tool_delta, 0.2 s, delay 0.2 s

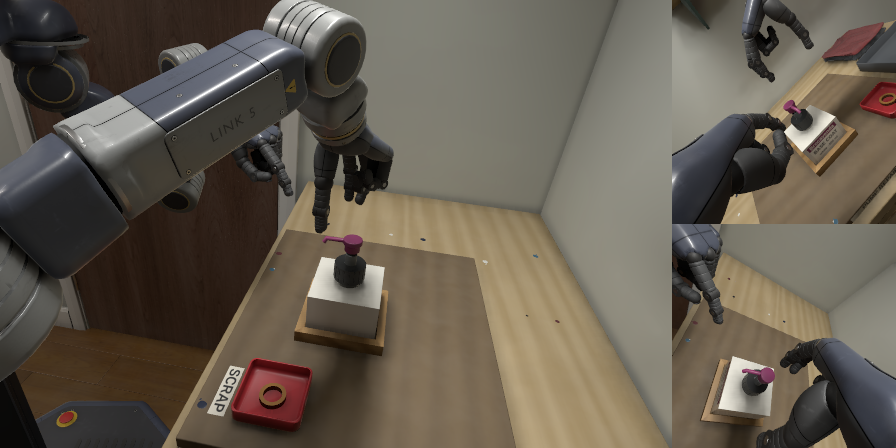R 25 256 496, 0 100 1, 47 0 88, 80, tips 15 -1 124, 23 94 126, 6 94 125, -10 40 66, -21 39 59. L -99 313 654, 24 96 -13, -85 27 45, 0, tips 33 -78 94, 29 -110 121, 5 -41 64, -10 -38 59, -22 -38 54. Base. Camera 514, 4 49 87, 100 -8 0

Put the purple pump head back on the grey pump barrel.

done
